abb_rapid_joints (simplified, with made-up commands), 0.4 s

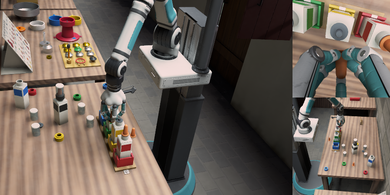R joints -40 24 119 0 36 -8, 412 293 211, 1 0 -100, 67 75 1, 15, tips 0 -15 146, 15 -5 146, 10 13 147, -10 12 147, -15 -5 147. Torso joints 771. Base. Camera 737 1358 1093, -34 -75 -56, -94 34 11
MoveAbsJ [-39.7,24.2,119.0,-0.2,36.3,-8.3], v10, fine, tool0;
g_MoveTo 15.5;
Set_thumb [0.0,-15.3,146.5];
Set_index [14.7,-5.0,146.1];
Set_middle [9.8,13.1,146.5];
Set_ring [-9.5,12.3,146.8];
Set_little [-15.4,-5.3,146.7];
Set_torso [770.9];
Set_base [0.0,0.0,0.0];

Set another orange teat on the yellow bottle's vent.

MoveAbsJ [-41.7,17.8,125.7,0.3,36.1,4.0], v150, fine, tool0;
g_MoveTo 0.7;
Set_thumb [0.0,-11.7,144.9];
Set_index [11.8,-4.0,144.7];
Set_middle [6.3,9.1,144.2];
Set_ring [-5.9,8.3,144.2];
Set_little [-11.1,-3.8,144.0];
Set_base [0.0,0.1,0.0];
